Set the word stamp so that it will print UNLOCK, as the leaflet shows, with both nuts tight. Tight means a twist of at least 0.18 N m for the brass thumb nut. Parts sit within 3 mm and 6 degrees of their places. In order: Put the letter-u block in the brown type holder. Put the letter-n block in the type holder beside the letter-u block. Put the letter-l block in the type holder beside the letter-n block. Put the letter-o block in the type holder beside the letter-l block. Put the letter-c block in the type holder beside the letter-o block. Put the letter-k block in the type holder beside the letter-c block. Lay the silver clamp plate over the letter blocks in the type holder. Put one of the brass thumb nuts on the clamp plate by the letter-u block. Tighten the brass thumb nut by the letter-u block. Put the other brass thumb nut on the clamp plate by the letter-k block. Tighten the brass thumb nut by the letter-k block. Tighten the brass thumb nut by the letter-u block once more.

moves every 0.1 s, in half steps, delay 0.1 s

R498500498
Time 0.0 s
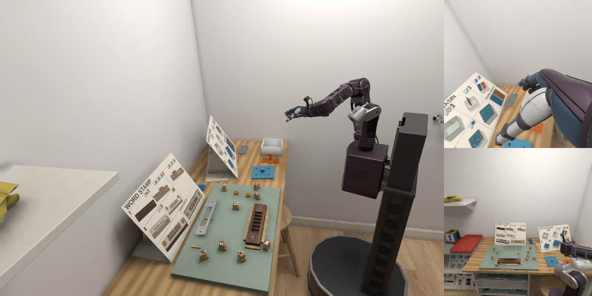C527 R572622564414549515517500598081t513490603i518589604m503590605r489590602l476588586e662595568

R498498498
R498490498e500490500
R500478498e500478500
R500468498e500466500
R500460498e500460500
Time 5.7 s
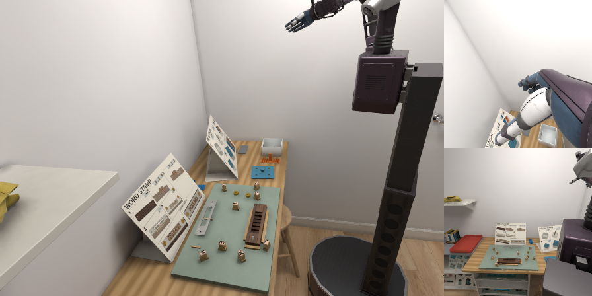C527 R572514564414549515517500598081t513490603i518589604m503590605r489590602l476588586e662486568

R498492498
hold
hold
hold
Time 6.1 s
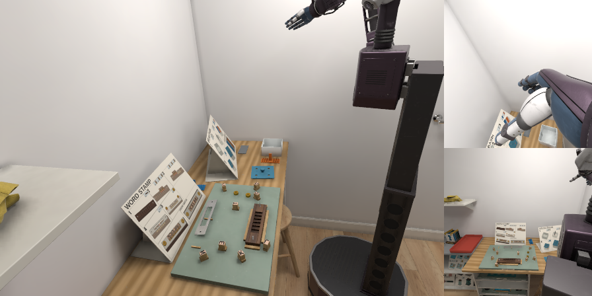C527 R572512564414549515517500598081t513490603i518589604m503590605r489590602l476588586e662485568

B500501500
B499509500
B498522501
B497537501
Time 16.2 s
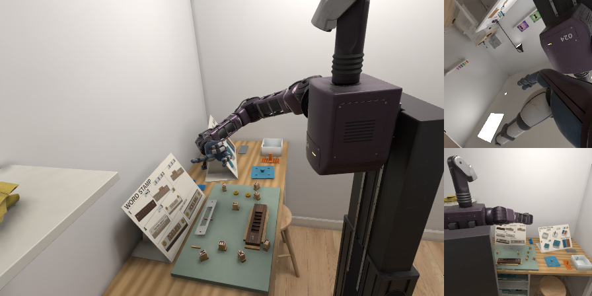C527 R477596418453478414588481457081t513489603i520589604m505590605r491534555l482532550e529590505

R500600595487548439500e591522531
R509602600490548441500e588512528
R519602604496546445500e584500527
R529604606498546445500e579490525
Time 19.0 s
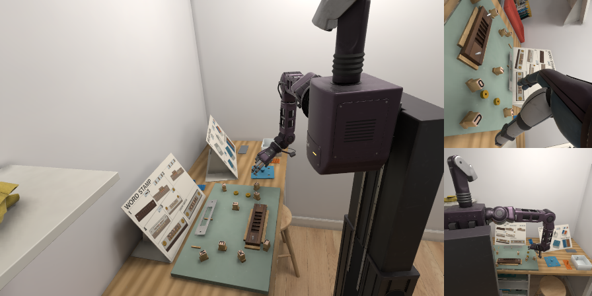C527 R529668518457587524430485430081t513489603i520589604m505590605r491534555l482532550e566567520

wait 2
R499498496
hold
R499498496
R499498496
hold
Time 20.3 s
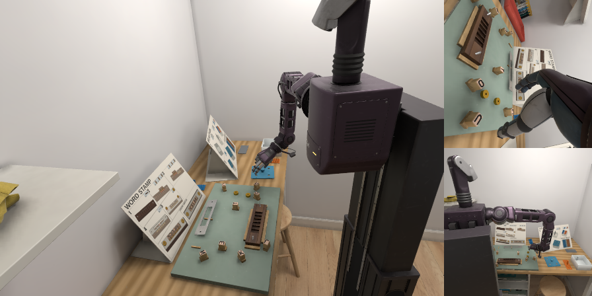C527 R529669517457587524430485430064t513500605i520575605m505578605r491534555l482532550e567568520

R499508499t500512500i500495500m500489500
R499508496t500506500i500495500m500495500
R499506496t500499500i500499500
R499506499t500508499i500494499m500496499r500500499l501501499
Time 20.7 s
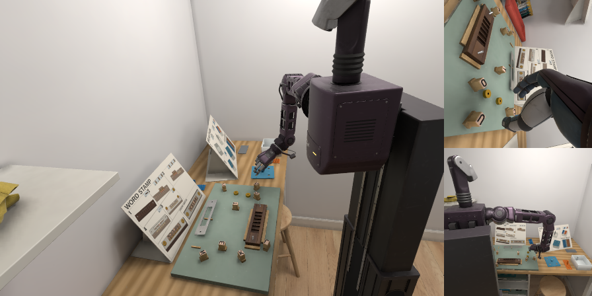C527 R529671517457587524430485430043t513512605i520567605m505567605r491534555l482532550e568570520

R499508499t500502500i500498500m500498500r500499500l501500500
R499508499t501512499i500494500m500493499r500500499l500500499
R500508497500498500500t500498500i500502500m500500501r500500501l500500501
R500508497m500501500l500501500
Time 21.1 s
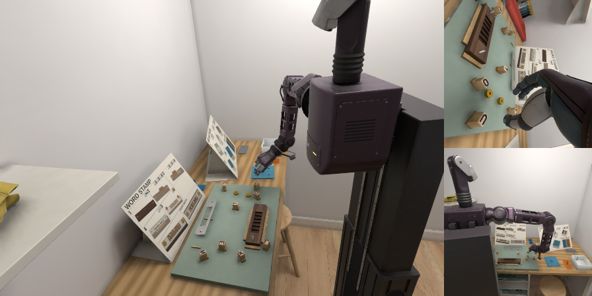C527 R528673517457587524430485430033t513518604i520563605m505563605r492534555l482533550e569572520

R499508499i500503500l501500500
R497506497
hold
hold
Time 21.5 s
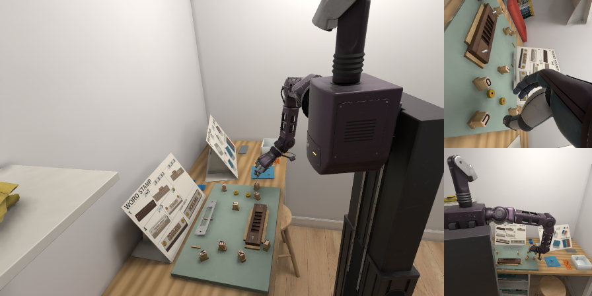C527 R528674517456587524431484429040t513513604i520566605m505565605r492534556l483533550e570573519

hold
R497512503
R494526508
R489544515
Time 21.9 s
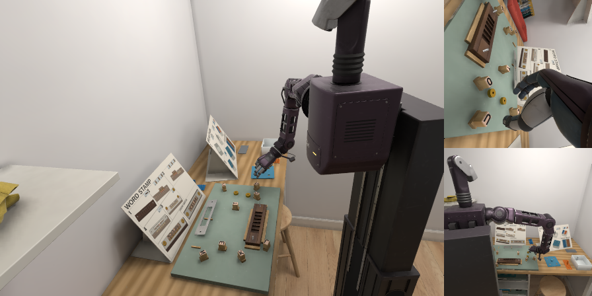C527 R528677518456587523431484429040t513513604i520565605m505566605r492534556l483533550e571576519

R486554521
R488558519
R489556515
R491548508
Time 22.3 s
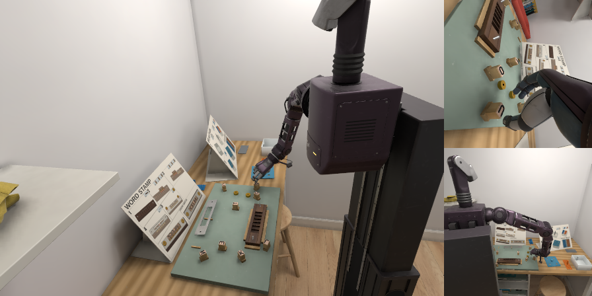C527 R526689522456587523431484429040t513513604i520565605m505566605r492534556l483533550e573590514

R491540505
R494528503
R496520501
hold
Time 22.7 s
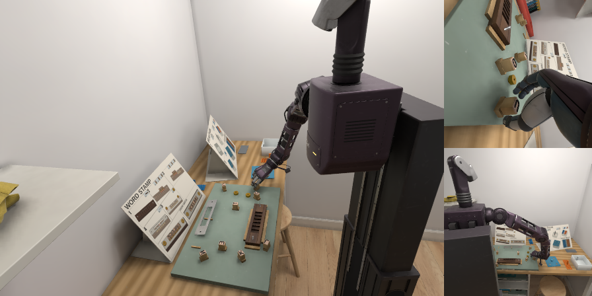C527 R524695524456587523431484429040t513513604i520565605m505566605r492534556l483533550e571599509

R499502499
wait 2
Rt500505500i500495500m500495500
R500498497500498500500
Rt500505500i500495500
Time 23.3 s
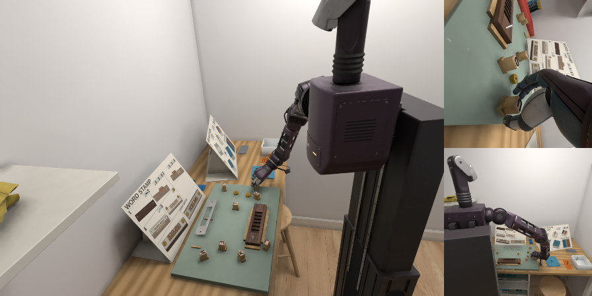C527 R524696524456587523431484429033t513516604i520562605m505562605r492534556l483533550e571599509

Rt500504500i500495500m500495500
Rt500504500i500495500m500495500
Ri500495500
Rt500504500i500495500m500495500
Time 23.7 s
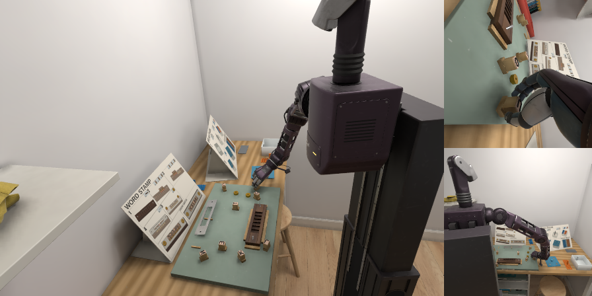C527 R524696524456587523432484429024t513520604i520557605m505557605r492534556l483533550e571599509

R499498499t500504500i500495500m500495500
R499490499t500499500i500499500m500498500
R499480496500498500500t500506499i500497499m500498499r500500499
R499464490500492500500t501514496i499495498m500496498r500500497l500500498
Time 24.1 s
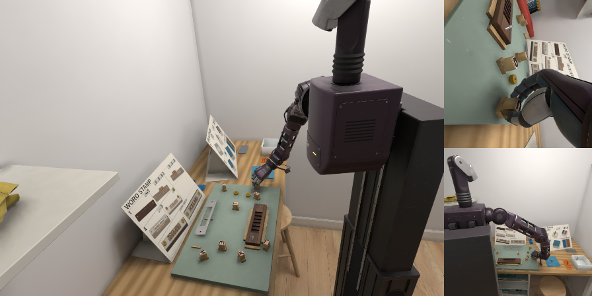C527 R524694523456587523432484429022t513520605i520554606m505555605r492534556l483533550e571597510

R498452483500482500500t502520494i499492497m500493497
R496448471500466500500
R495452459500452500500i499490498m499491497r500500498l501500498
R495464447500438500500r500500498
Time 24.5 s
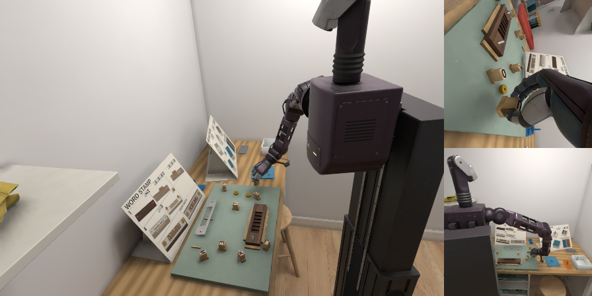C527 R524684518452587513449485416019t513523604i520554605m506555605r492534553l482533548e570587515

R494478440500426500500i498490497r500500498l501500498
R493490436499420499500r500500498l500500498
R493498433499418499500
R492500432499418499500i499491497r500500498l500500498
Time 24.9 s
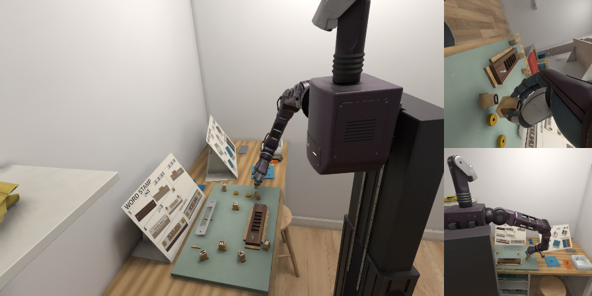C527 R522682505452587487499485401019t513522604i519554605m505554605r492533550l482533545e564586516

R490500433500418500500
R490500433501418499500
R489500432500416497500r500501498l500501499
R488500430500418497500
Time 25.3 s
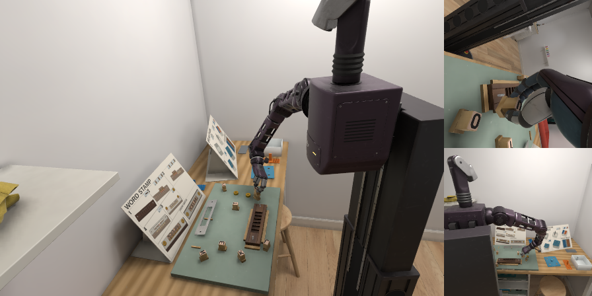C527 R521682491467587463553485417019t513522604i520554605m505554605r492533549l482533544e555591513

R488502430501420499500
R488506433501422499500
R489512437501428499500e428524465
R490518447500440500500e425518462
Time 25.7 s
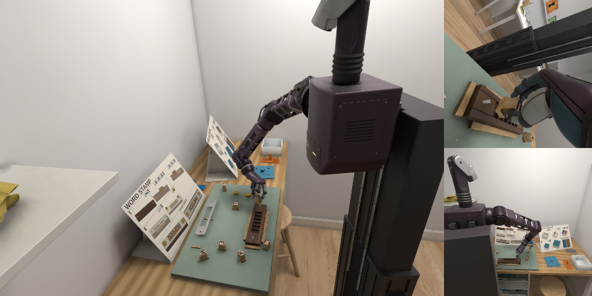C527 R520683477491587451589485456019t513522604i520554605m505554605r492534548l482534543e542596508

R492520459500452500500e434514463
R496518471501468499500r500501499l500501499e453514469
R497514481501482499500e470510479
R500508492500492500500
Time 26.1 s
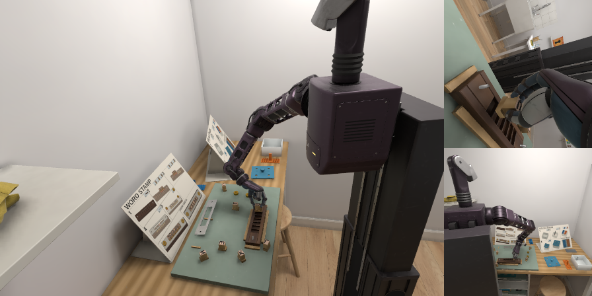C527 R519687471504587451597484479019t513522604i520554605m505554605r492535547l482535543e532598502

hold
R501500499
hold
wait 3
R501500499
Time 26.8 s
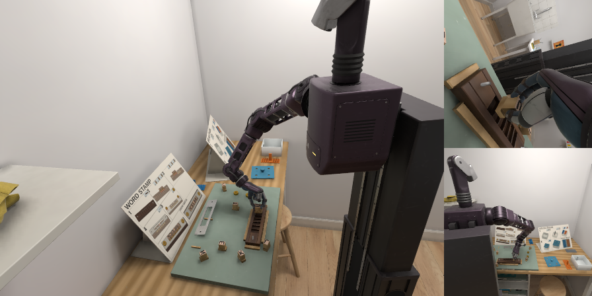C527 R519687471504587451597485481019t513522604i520554605m505554605r492535547l482535542e532599501

Rt500518494r499501500
hold
hold
R504504502503504506500
R508508506502508511500
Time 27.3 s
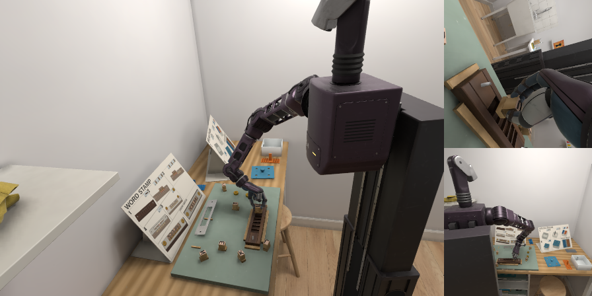C527 R519688471502587451597486480019t512522604i520554605m505554605r491536547l482535542e532598502

R505510506
R503512503
R500514497
R500514497t502518495m500492496
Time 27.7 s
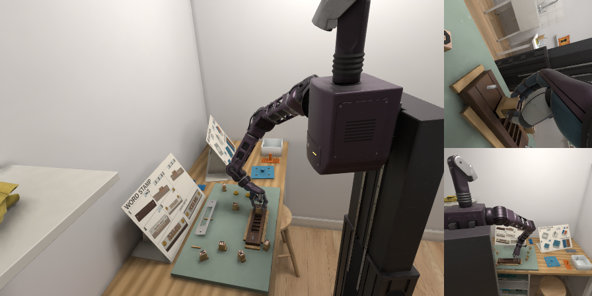C527 R520690472498587451597490477019t512522604i520554605m505554605r491536547l482535542e534599502

R500512497
R501510499
hold
hold
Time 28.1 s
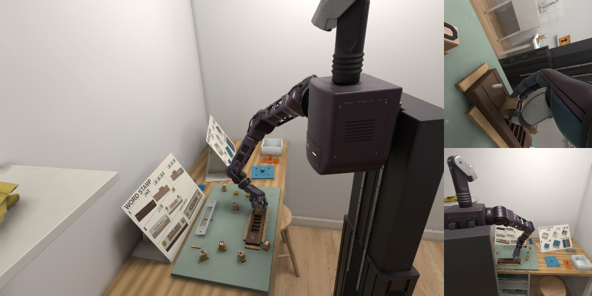C527 R520692472498587451597490477019t512522604i520553605m505554605r491536547l482535542e533601501

hold
Rt501510498i499496499m500496499
Rt500501500i500500501m500499500
Rt500498500i500502500m500502500
R500498497t500496500i500504500m500504500
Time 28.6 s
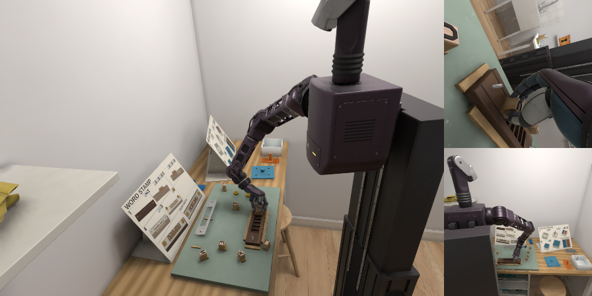C527 R520692472498587451597490477022t512520605i520554606m505555605r491536547l482535542e533601501

R500492497t500491500i500511500m500511500r500500501l500500501
R497480497501502501500t501491500i500511500r500497503l500498504
R493466493504508499500t501495500i500507500r500498505l500499503
R485454487506516497500t501499500r500499503l501499505
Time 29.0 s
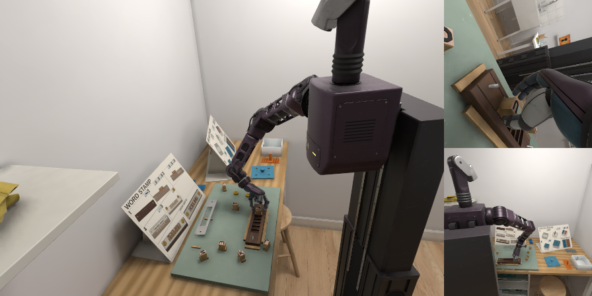C527 R519689471497588453596490475041t512512605i520565606m505565605r491534550l482533545e534598503

R474452478510528493500t500501500r500500502
R462456467516542491500t500501500r500500502l501499503
R453468457519556485500t500501500l500499502
R443480452519564483500r500500502l500500502
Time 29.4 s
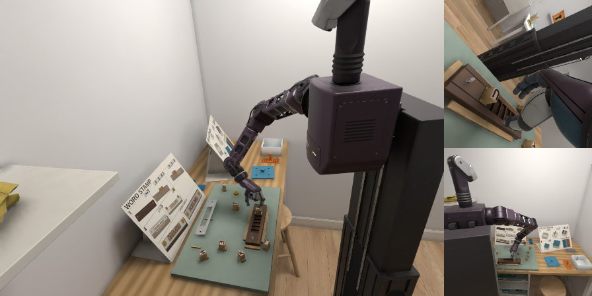C527 R512680466491593464585488448040t513513605i520565606m505565605r491534553l482533549e535592507

R437492449519568480500r500500502l500500501
R433496447518570475500
R433498447515572472500r500500502
R433498447513574472500
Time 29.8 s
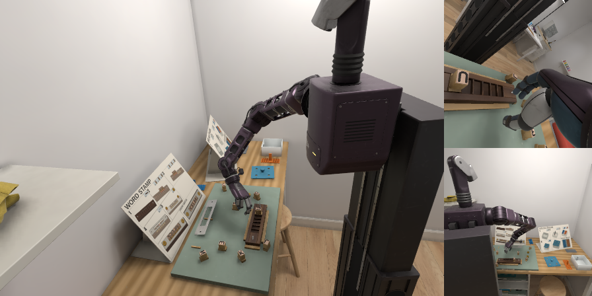C527 R498680456494598481547486413040t513513605i520565606m505565605r491534555l482533550e530594503

R435498449507574472500
R433500450503572470500
R433500453500572470500
R432500451497572470500
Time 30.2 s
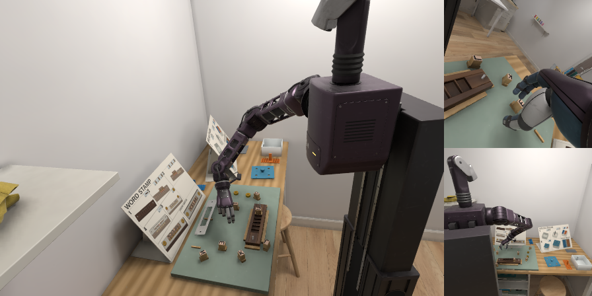C527 R484679447506598484495484401040t513513605i520565606m505565605r491534556l482533550e524596498

R434500452493574471500
R434500452489572473500
R436502453484574474500
R437504454483572475500
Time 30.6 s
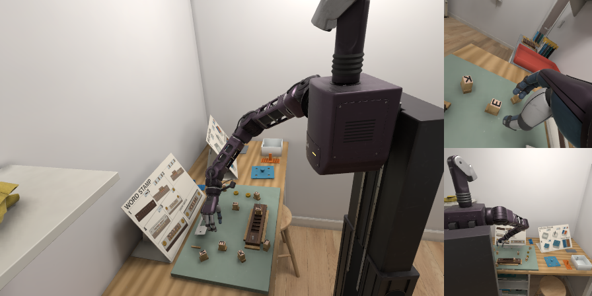C527 R471679437515594471444484419040t513513605i520565606m505565605r491534556l482533550e520600492

R444510459481568479500
R448516464481562485500
R459522470485550489500
R470524476488538492500
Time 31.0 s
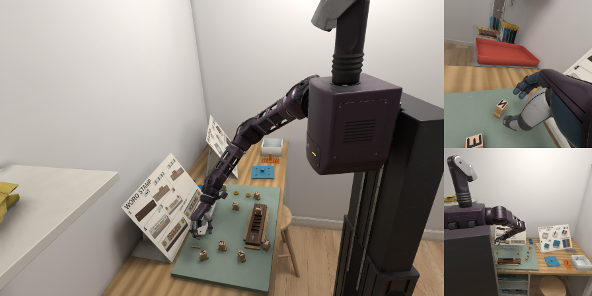C527 R459682429510588453413485452040t513513605i520565606m505565605r491534556l482533550e519606485

R482522484492524497500
R492518491496514498500
R497510494
hold
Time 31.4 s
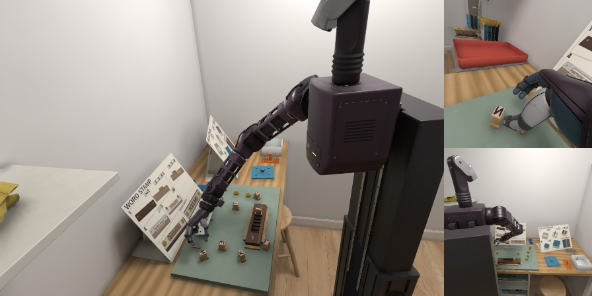C527 R456686427507585448408485464040t513513605i520565606m505565605r491534556l482533550e520610481

hold
hold
R507512493500502500500
R512524486500504500500
R514534479500506500500
